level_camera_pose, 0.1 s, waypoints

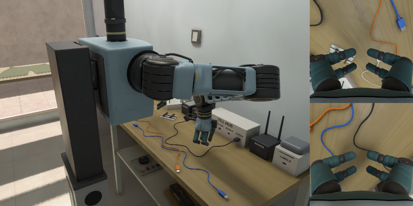R 204 542 866, 6 100 1, 50 -4 86, 20, tips 19 -18 109, 19 18 110, -19 18 109, -19 -18 109. L -7 527 1220, 2 100 4, -100 2 4, 20, tips 19 18 109, 19 -18 109, -19 -18 109, -19 18 109. Base. Camera 602, -1 37 93, 100 2 0
R551635466506600501550496586020t500500500i500500500m500500500r500500500 L498632555502600504400502504020t500500500i500500500m500500500r500500500 B500500500

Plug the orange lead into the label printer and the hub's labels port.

R531638459502600499593498538020 L471634567499600502419501441019t500499500
